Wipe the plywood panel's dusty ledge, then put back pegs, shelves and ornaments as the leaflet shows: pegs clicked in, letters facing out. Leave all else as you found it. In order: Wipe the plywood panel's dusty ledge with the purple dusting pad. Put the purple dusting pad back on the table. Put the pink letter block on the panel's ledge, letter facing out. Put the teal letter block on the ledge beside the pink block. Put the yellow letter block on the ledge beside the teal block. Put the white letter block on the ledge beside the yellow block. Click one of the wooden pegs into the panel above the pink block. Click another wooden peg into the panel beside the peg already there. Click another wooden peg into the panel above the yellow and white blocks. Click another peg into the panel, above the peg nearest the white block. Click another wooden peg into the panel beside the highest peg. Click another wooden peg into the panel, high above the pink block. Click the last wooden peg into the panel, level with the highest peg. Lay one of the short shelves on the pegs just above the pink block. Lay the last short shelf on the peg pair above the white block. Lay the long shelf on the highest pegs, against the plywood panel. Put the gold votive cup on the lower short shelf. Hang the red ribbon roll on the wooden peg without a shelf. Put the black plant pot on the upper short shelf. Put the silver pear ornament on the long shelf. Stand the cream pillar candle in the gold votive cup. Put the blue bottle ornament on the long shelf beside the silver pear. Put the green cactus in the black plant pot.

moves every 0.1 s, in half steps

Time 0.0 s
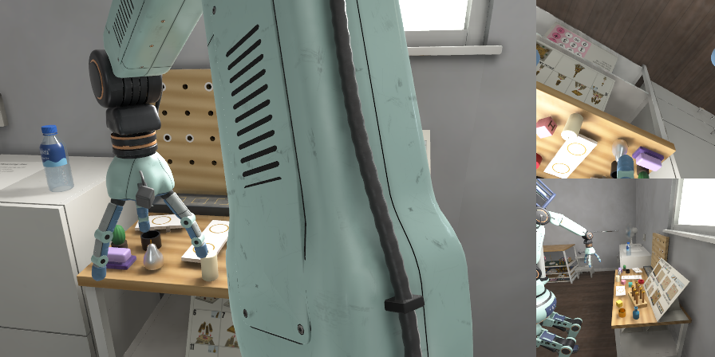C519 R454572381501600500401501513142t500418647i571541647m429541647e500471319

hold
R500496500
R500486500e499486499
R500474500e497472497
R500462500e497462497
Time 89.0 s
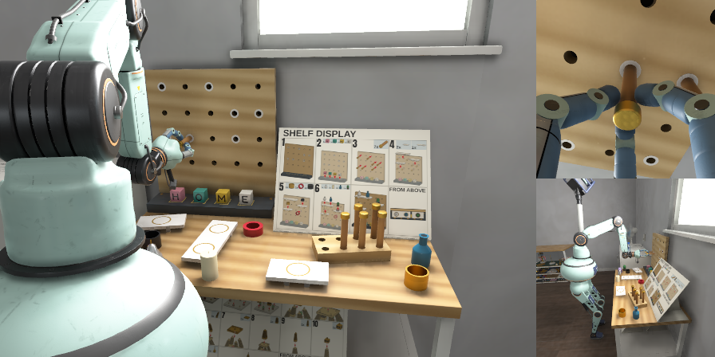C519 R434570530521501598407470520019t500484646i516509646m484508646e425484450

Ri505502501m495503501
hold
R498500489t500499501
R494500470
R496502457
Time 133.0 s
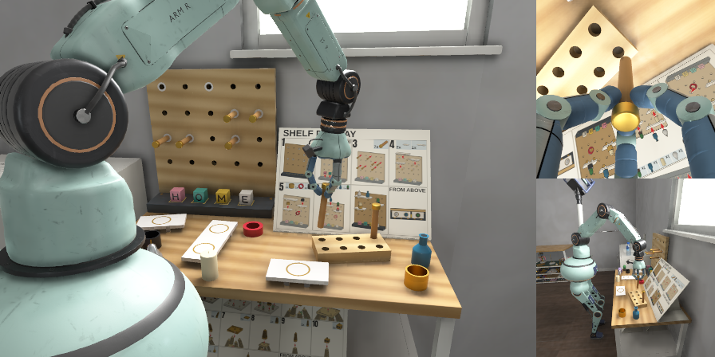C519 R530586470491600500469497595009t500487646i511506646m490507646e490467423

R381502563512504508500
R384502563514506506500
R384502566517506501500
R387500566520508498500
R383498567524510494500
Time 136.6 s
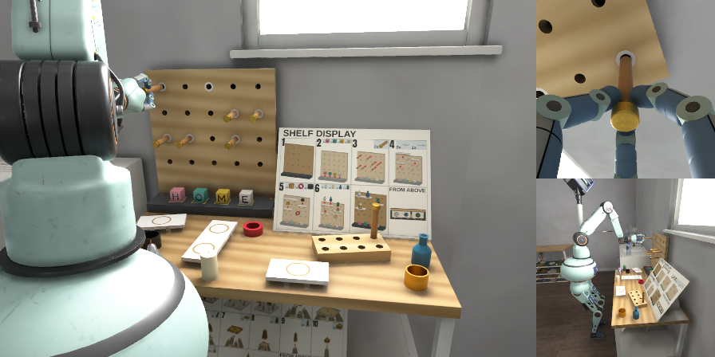C519 R413530526517498599441420509009t500487646i511506646m490506646e419454429

R502500511
R502500511
R502500511
R502500511
R502500511
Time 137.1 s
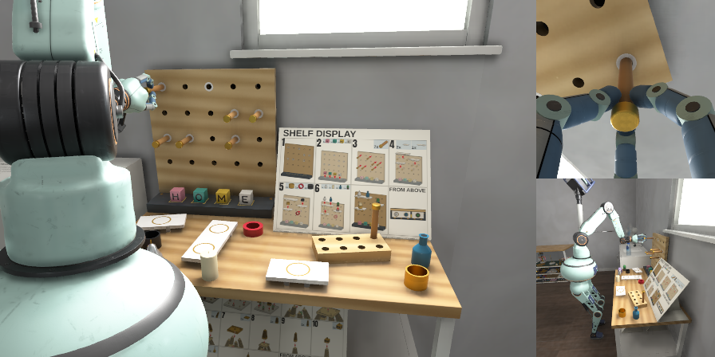C519 R414530529517498599441420509009t500487646i511506646m490506646e419455430

R501500510
R501500513
R501500516
R502500517
R502500514
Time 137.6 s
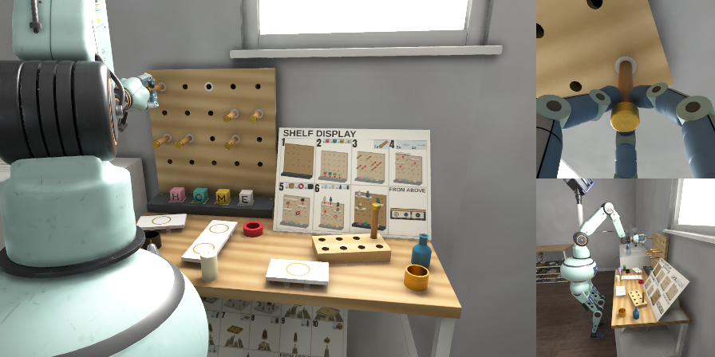C519 R414530532517498599441420509009t500487646i511506646m490506646e419455431

R504500516
R503500519
R505500523t501525484i471481476m527481476
R503502524
R503500521
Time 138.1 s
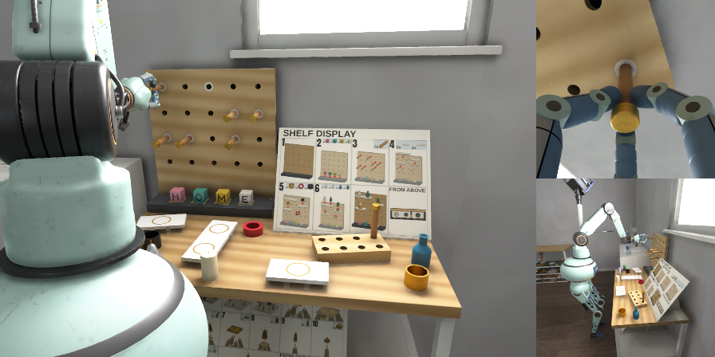C519 R415530534517498599441420509009t500487646i511506646m490506646e420456432

Ri470483476m529483476
R501502504
R501502504
hold
hold
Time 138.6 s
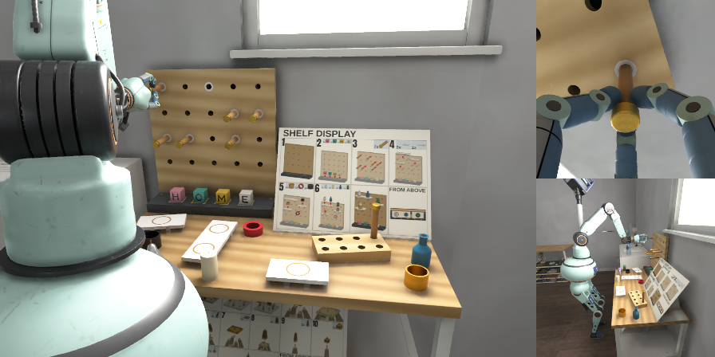C519 R415530534517498599441420509009t500487645i511506646m490507646e420456432

hold
hold
R501498501
R502498496
hold
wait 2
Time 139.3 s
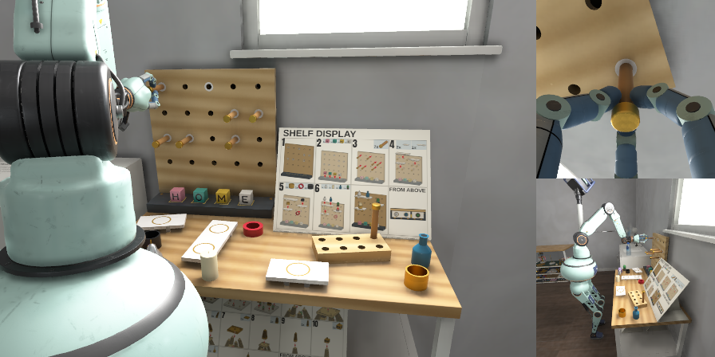C519 R415530534517498599441420509009t500487646i511506646m490507646e420456431

R500500497
Rt500513494i483490490m516490490
Rt500499500i499500500m501500500
Rt500498500i502501500m498501500
Rt500496499i503502499m497502499
Rt500492499i508505499m492504499
Rt500491500i509505500m491505500
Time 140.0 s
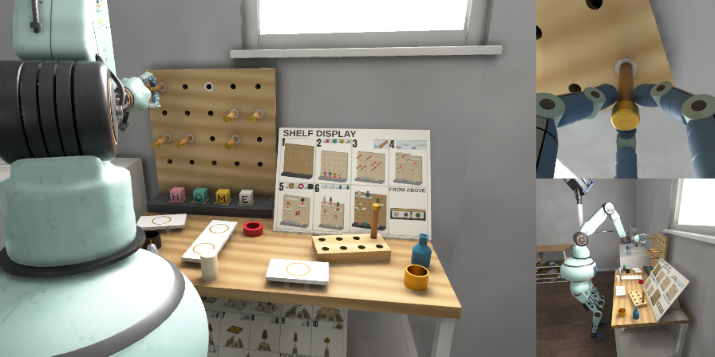C519 R415530533517498599441420509019t500482645i515509646m486509646e420456431

Rt500494501i506503501m493503501
Rm497501501
R498500489
R496500472
R498504456499502499500
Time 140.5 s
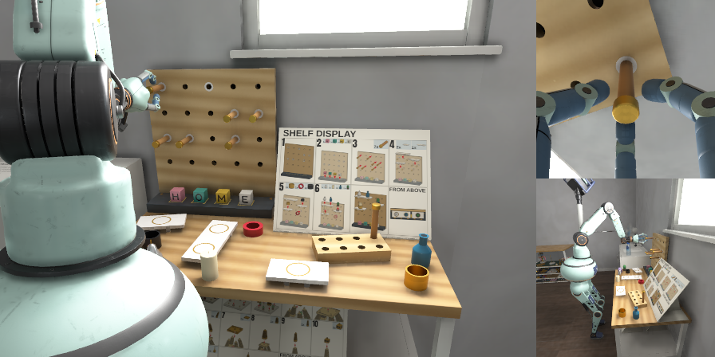C519 R414530530517498599441420509032t500476646i521512647m479512647e419455430

R505512449494504497500
R529532457486508491500
R563556474472512482500
R584576488463514480500
R594582490458516481500
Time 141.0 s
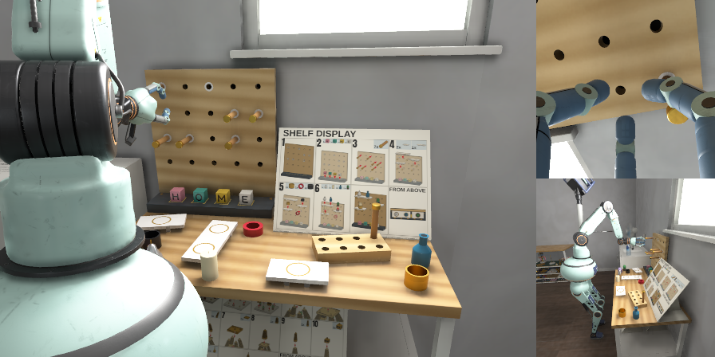C519 R426542521525514596434430527032t500476646i521512647m479512647e422453429

R593582485458516484500
R590580480458516487500
R587580474456514491500
R588580471454512494500
R586582470452506498500
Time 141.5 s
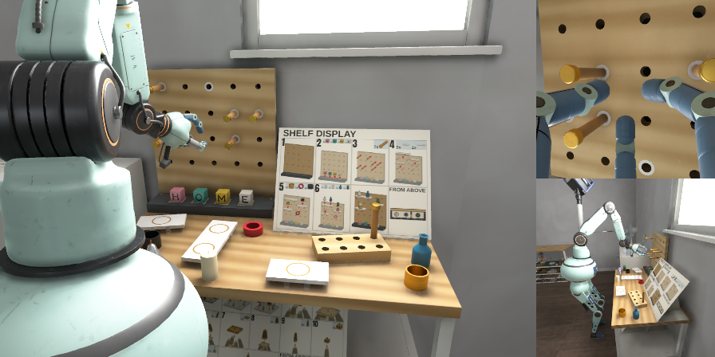C519 R451565515540545580432456559032t500476646i521512647m479512647e431456433

R583584469450502502500
R579580474449494506500
R574574480449482509500
R569564483451472512500
R564552484454466515500
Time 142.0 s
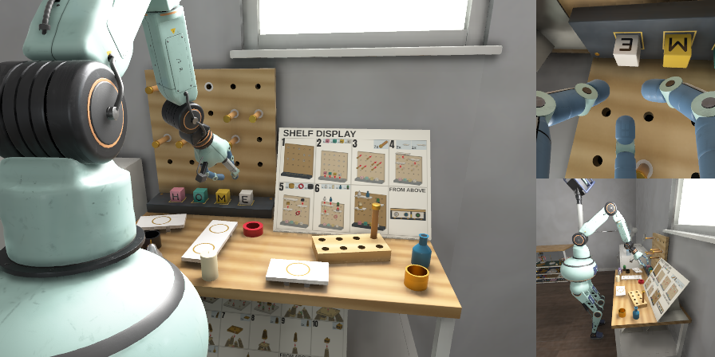C519 R472587508529579554426482565032t500476646i521512647m479512647e448459436

R566536483458462514500
R572524477460458513500
R586512470463460510500
R608502461464466506500
R615494459470474503500
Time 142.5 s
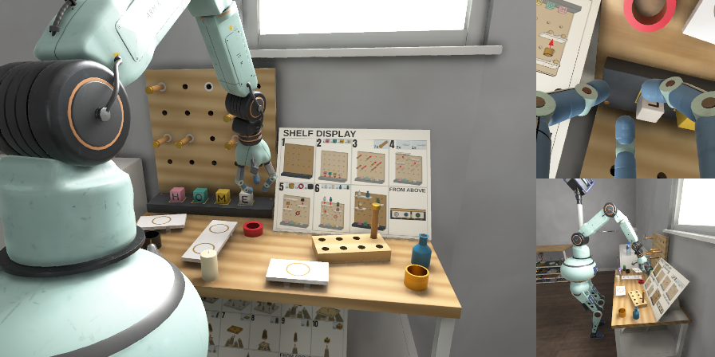C519 R494593500506596528408494540032t500476646i521512647m479512647e467464435

R618488460475482499500
R619484461478488496500
R619480464480494494500
R619478464485500492500
R615480465488502490500
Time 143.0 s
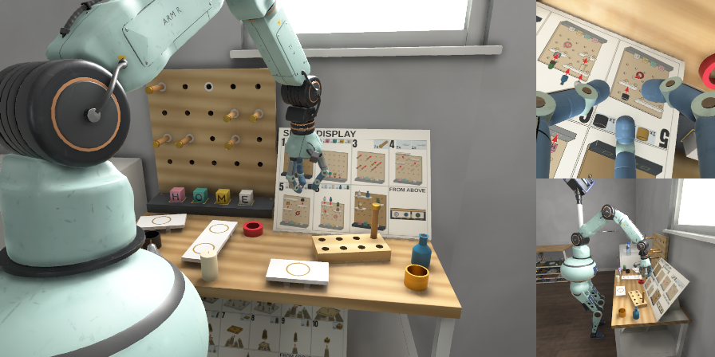C519 R526589488507599510405503531032t500476646i521512647m479512647e482469430

R616480461489504488500
R615484457491508490500
R608492452490512493500
R601506442489516497500
R579516444492518500500
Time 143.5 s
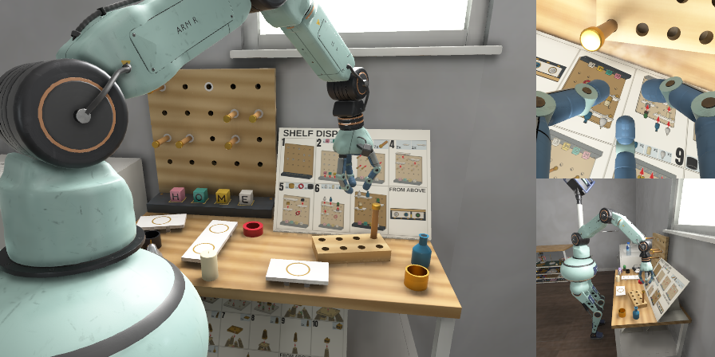C519 R556586475513599499408513538032t500476646i521512647m479512647e495476426

R551522455494514503500
R522516474496508501500
R506508489497504500500
hold
hold
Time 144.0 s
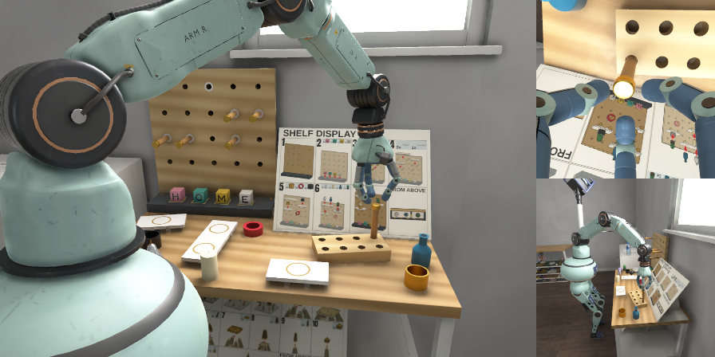C519 R563589468512599495411513544032t500476646i521512647m479512647e499481424

R503520500501500501500
R504538499503500503500
R506546497
R506540497
R501526499500500500500
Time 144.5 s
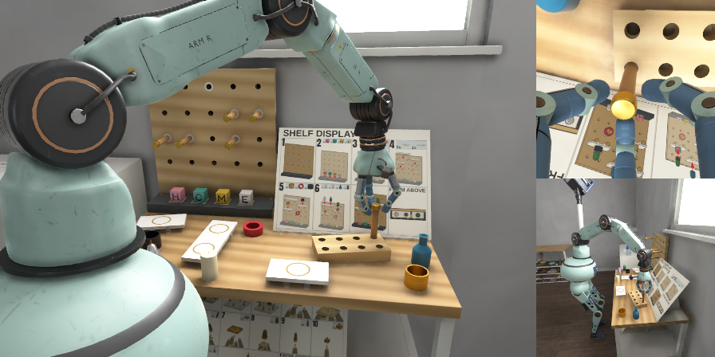C519 R564598468510599496411511544032t500476646i521512647m479512647e502487425

R500508500
hold
hold
Rt500504500i495497500m505498500
hold
Rt500505500i495497500m505498500
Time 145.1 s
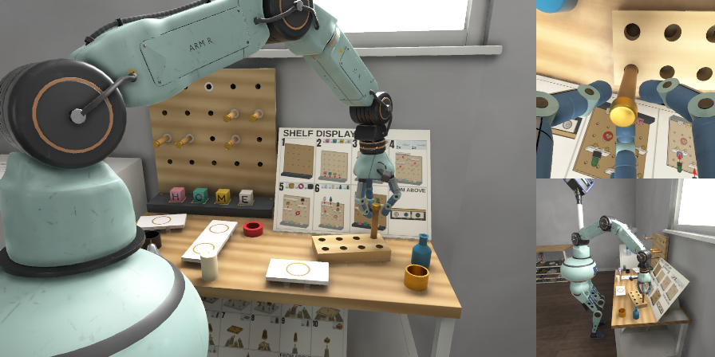C519 R564599468510599496411511544026t500479646i518510647m482510647e502487425

Rt500504500i495497500m505497500
Rt500504500i495497500m504497500
Rt500504500i495497500m505497500
Rt500504501i495497500m505497500
Rt500500501i499499499m503498499
